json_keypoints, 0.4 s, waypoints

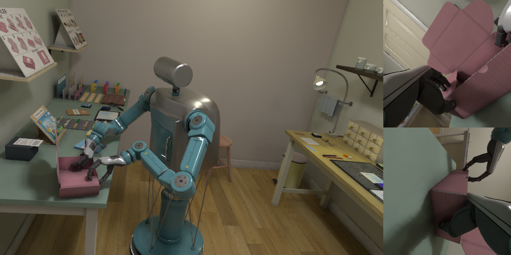R 568 -85 829, 74 -11 -66, 17 98 3, 3, tips 17 37 123, 25 54 123, 5 55 125. L 533 135 868, 53 8 -85, -85 2 -53, 35, tips 13 -26 124, 21 -76 125, 4 -75 125. Base. Camera 912 1225 1570, -57 -74 -34, -81 56 16
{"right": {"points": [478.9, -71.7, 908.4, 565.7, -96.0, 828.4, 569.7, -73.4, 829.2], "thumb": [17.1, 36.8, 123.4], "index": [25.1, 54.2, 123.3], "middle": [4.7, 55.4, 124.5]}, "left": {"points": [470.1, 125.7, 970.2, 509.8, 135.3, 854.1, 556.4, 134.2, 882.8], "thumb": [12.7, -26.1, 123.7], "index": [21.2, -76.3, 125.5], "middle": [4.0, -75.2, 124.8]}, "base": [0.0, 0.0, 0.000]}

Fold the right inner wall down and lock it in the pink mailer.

{"right": {"points": [476.0, -87.1, 888.8, 567.9, -94.9, 811.4, 569.3, -74.8, 813.7], "thumb": [19.7, 69.9, 106.9], "index": [19.3, 36.4, 114.4], "middle": [5.0, 45.3, 119.2]}, "left": {"points": [472.4, 125.9, 962.7, 515.7, 135.4, 849.3, 550.6, 134.7, 869.9], "thumb": [14.2, -31.1, 123.7], "middle": [4.9, -63.2, 122.7]}, "base": [0.0, 0.1, 0.000]}
